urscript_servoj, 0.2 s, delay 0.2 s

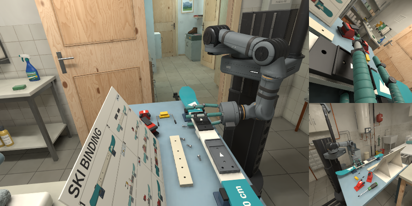R joints 35 -113 90 94 -89 98 63, 465 5 60, 72 -69 -11, 8 -8 99, 71. Torso joints 844. Base. Camera 960 476 471, -49 -75 -45, -81 58 -7
servoj([0.6193, -1.9748, 1.5648, 1.6427, -1.5481, 1.7068, 1.1081])
rq_move(113)
set_torso([0.844])
set_base([0.000, 0.000, 0.0000])

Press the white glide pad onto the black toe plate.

servoj([0.6098, -1.9786, 1.5637, 1.6379, -1.5336, 1.7093, 1.1006])
set_base([0.000, 0.000, -0.0001])
